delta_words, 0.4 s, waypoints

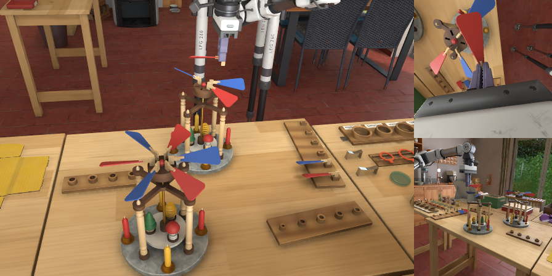R 60 395 934, -2 100 0, -18 0 98, 3. Base. Camera 703, 3 59 80, 100 -5 0

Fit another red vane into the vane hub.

R left 61 down 3 near 60 cw 1 tipright 1 close 3 B500500500
